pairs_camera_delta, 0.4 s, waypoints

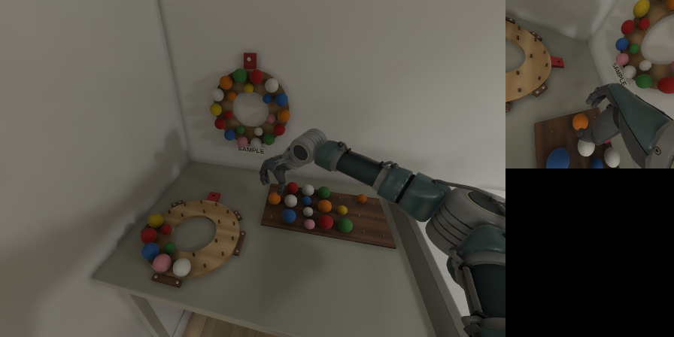R 65 58 711, 0 81 59, -58 -48 66, 52, tips 15 13 125, 23 80 126, 6 80 126, -10 40 66, -22 39 60. Base. Head -7 36. Camera 558, 0 -81 -58

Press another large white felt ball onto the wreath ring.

position x=+137 y=-19 z=+55 rotation rx=+0.1 ry=+10.7 rz=+7.6 grip=+1 thumb thumb_x=+0 thumb_y=+0 thumb_z=+0 index index_x=+0 index_y=+0 index_z=+0 middle middle_x=+0 middle_y=+1 middle_z=+0 ring ring_x=+0 ring_y=+0 ring_z=+0 little little_x=+0 little_y=+0 little_z=+0 | base forward=+0 left=+0 turn_left=+0.0
